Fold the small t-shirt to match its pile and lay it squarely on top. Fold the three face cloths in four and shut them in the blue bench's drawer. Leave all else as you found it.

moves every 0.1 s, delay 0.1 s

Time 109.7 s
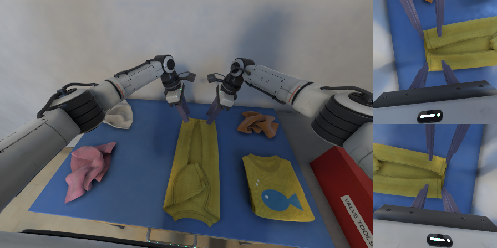C548 R523624365469595503511500599043e572549294 L499624368531595497490500401044e438555307 E506549

R500511499 L500511499
R499511499 L500511499
R499511499 L501510499
R500510499500500500503 L501510499500500500503
R500511499 L500511499
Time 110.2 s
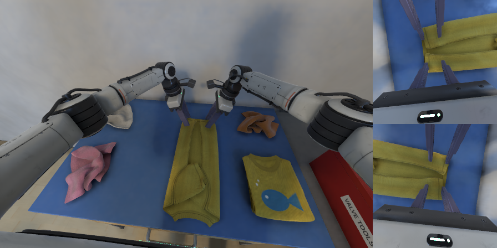C548 R523630365469595503511500599043e571552294 L499630367531595497490500401044e439558306 E506549

R500510499 L500510499
R500506499 L501506499
R500502500500500500494 L501502499500500500494
R500503499 L500502498
R500502497500500500490 L499502498500500500490
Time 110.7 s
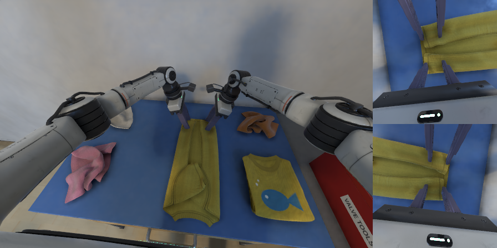C548 R523633365469595503511500599046e571554294 L500633367531595497490500401046e440559306 E506549

R500502496 L499502497500500500490
R500502496500500500490 L499502496500500500490
R500503496 L499502497500500500493
R500503496499500500494 L499502497500500501490
R500502496 L499502497500500501494
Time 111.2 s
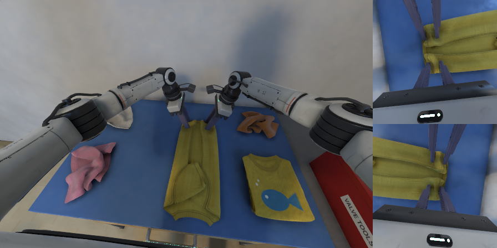C548 R523633363469595504511499599030e574554293 L499633366531595497490500401030e437560306 E506549

R500502496500500500494 L499503497500500500492
R500503496 L500502496
R500503496499500500494 L499502496499500500494
R500502496 L499503496
R500502495499500500493 L499503497500500500493
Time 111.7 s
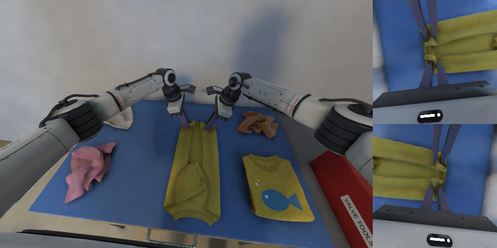C548 R523633362469595504511499599014e576554293 L499633364531595497489500401014e435561306 E506549

R500503495500500500493 L499502496500500500493
R500503496 L499502496
R500503497 L499503497
R500503497499500499500 L499503498
hold
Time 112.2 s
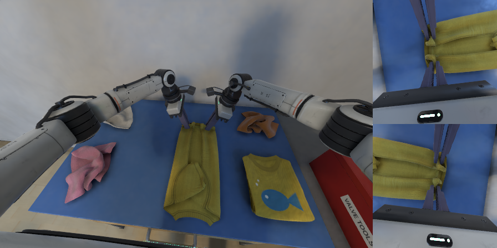C548 R522633360469595504511499599008e578554292 L499633362531595497489500401008e433562305 E506549

hold
hold
R500496496 L499496496
R500490493 L498490493
R500486492 L498486492
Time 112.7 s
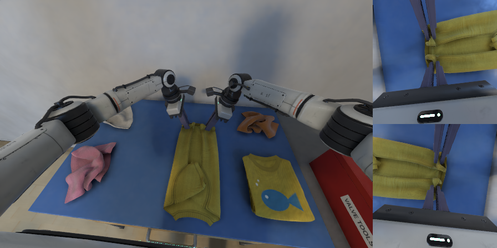C548 R522632359469595504511500599008e579553292 L499632361531595497489500401008e432561305 E506549

R500485491 L499485492
R499484491 L499484491
R499484490 L498484489e487492501
R498484488 L498484487
R499483486 L498483486
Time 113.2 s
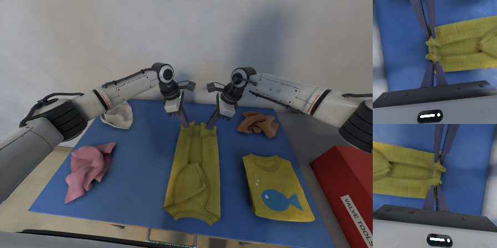C548 R522624354470595504511500599008e585549291 L498624356531595497490500401008e425559305 E506549

R498483485 L499483486500500501500
R498483484 L499483485
R498483483 L498484483
R498484482 L498484481
R498484481 L498484480
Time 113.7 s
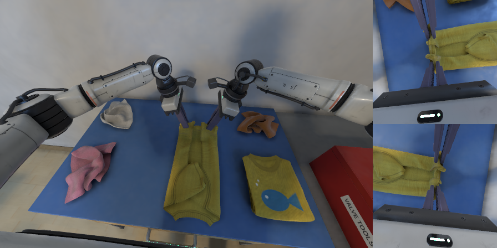C548 R521615346470595504511500599008e592544288 L497615348530595498490501401008e418556304 E506549

R498485480499500499500 L498485480
R497487479 L498486479
R498488478 L497488478
R497490477 L497490477499500501500
R497492477 L497492477
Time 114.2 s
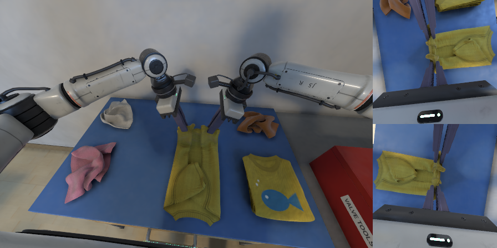C548 R520607334470595503511500599008e598540285 L496607337530595498490501401008e411555302 E506549

R497494476 L497494477
R498496476 L497496476e491497497
R497498476 L498498476
R497500476500500499500e506494496 L498500476
R497503476 L497503475
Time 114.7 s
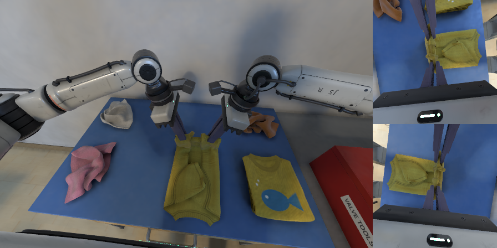C548 R518604322470595503511500599008e603538282 L495604324529596497490500401008e406554301 E506549

R498504477 L497505476500500501500
R498507477499499500500 L498507477
R498509478 L497508478
R497510478499500500500 L497510479499501500500
R497511479 L498511480
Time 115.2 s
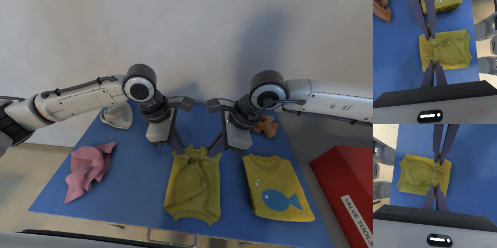C548 R517607309471596503510500599008e606538279 L493607311528596498490500401008e401556298 E506549

R498513480 L498513480
R498514482 L498514481
R498514483500500499500 L498514483500500501500
R498515484 L498514484
R498515485 L498515485
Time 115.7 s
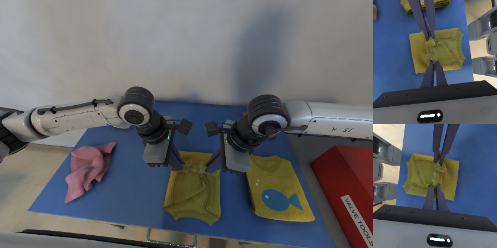C548 R516614299472596503511500599008e607541278 L492614301528596497489500401008e399560295 E506549

R499515486 L499515486
R499515487 L499515488
R499513489 L498514489
R499508493 L499509493
R500503498
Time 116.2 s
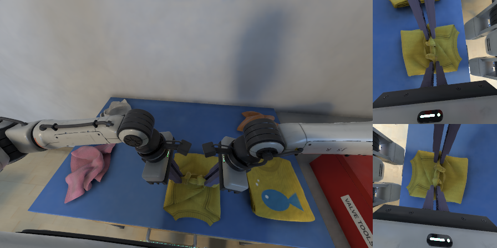C548 R515622291472596503511500599008e607546278 L491622294528596497489500401008e398564293 E506549

L500500500
hold
hold
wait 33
R499500494 L499500494
R498501488 L499500488
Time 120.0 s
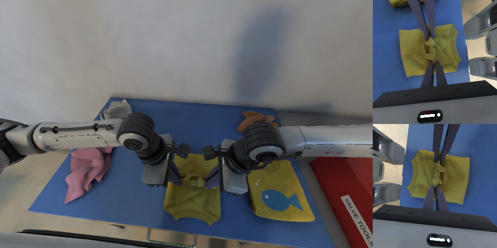C548 R515622291472596503511500599008e607546278 L491622293528596497489500401008e398565292 E506549

R498502486 L499502486
R499504488e499500501 L499504488e499500499
R499507491 L499507491
R500509494 L499509495
R500510496 L499510496
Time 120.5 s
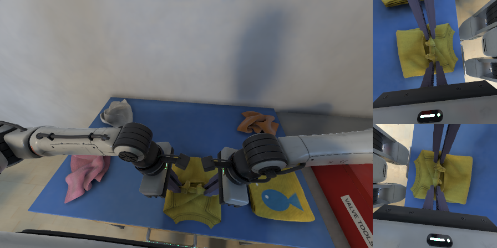C548 R514624285472596503511500599008e607547278 L491624287528596497489500401008e397566291 E506549

R500509498 L500509498
R500506500 L500506499
R500502500 L500502500
hold
hold
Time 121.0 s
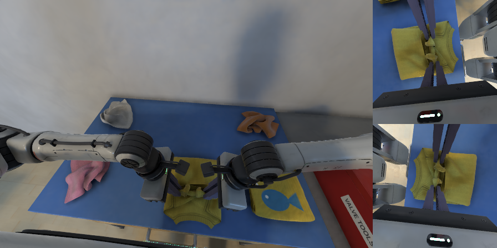C548 R514628284472596503511500599008e607549277 L490628286528596497489500401008e397567290 E506549

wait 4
R500500501500500500508 L500500501500500500508
R500500501500500500520 L500500501500500500520
R500500503 L500500503
R500500504500500500534 L500500504500499501534
R500500505 L501500505
R501501505 L501500505500500500500
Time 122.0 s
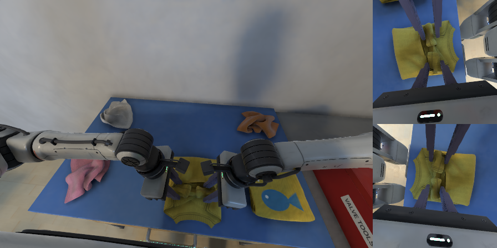C548 R514628285472596503511500599042e607549278 L490628287527596497489500401042e397567291 E506549

R501501504 L501501504
R500501503 L500501503
hold
R500500501500500500503 L500500501500500500503
hold
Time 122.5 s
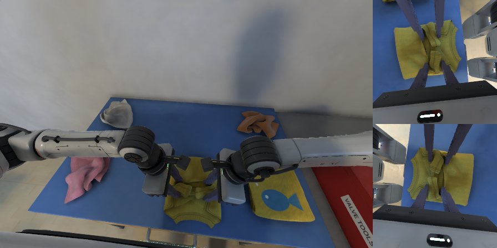C548 R514628287472596503511500599042e607549278 L491628289527596497489500401042e397567291 E506549

hold
hold
R500500500500500500497
L500501500500500500497
hold
R500500500500500500509 L500500499500500500496
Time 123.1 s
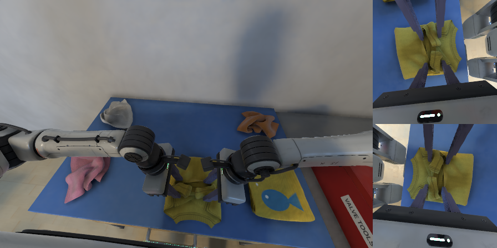C548 R514628287472596503511500599045e607549278 L491628289527596497489500401045e397567291 E506549

hold
L500500500500500500503
hold
L500500500499500500500
R501501499496500500500 L500501500496500500500
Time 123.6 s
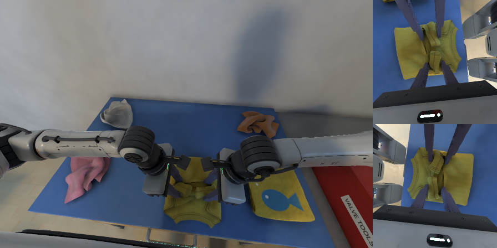C548 R514628287472596503511500599044e607549278 L491628289527596497489500401041e397567291 E506549

R500501499492500500500 L500501500493500501500
R499500499490500501500 L500500498490500501500
R499499497489500501500 L500498497489500501500
R500499493490500501500 L499498494490500501500
R499499490491500501500 L499499491491500501500
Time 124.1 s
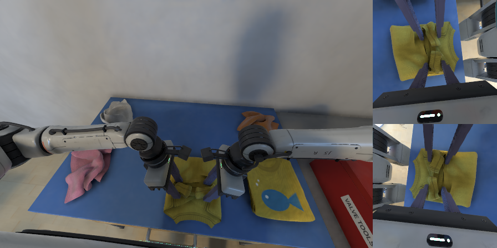C548 R514628286471595490511514598044e606549278 L491628288526595484490486402044e398567292 E506549

R499498489493500501500 L499499489493500501500
R499498488495500501496 L499498488495500501496
R499499489497500501500 L499499488497500500500
R499500489 L499500489
R498501488 L498501488
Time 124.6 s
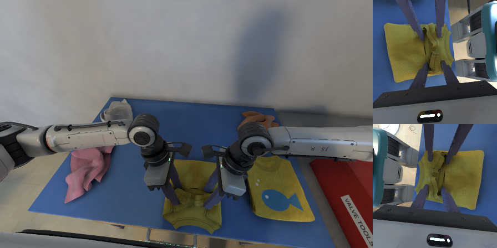C548 R514627280470593479510526596044e606550278 L490627283525593473490474404044e399568292 E506549

R498501488e499497501 L498501488
R499500488e499496501 L499500488
R499500489 L499500489
R499500493 L499500493
hold
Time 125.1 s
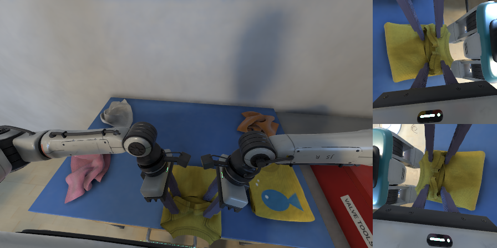C548 R513628274469593479510526596040e606550277 L489628277525593473490474404040e398569290 E506549

hold
hold
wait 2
R501492502500503498500 L500493502501497501500
R502485505500505497503 L499485504503495502500
R502483507501506497500 L499483504504494503500
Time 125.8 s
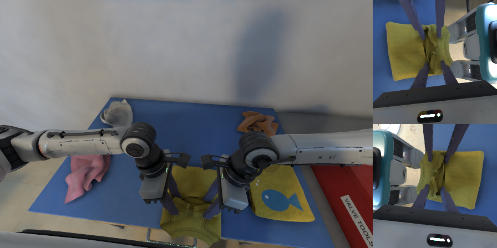C548 R513625274470593479513526596040e606549278 L489625276525593474493475403040e397568290 E506549

R502486509500507497500 L500486504503493503504
R503489512498510495500 L501490505503489503500
R503493515496512493500 L501493505503486504506
R502496517495513492500 L501496505503484505500
R502498518494514492503 L501498504503484506506
